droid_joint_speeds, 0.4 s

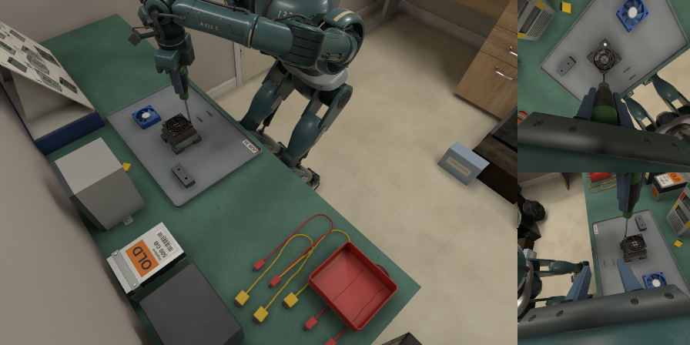R joints 120 51 -99 107 -41 62 -40, 414 -78 231, 0 71 -71, 100 0 1, 47. L joints 121 18 -100 73 118 -98 0, 497 74 223, 2 -1 -100, -82 -57 -1, 29. Torso joints 248. Base. Camera 769 726 778, -36 -45 -82, -77 64 -1

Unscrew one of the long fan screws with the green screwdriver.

[0.00, 0.00, 0.00, 0.00, 0.00, 0.00, 0.00, 0.57, 0.16, -0.03, -0.27, 0.00, 0.23, 0.15, 2.13, 1.00, -0.001, 0.000, 0.000, 0.000]
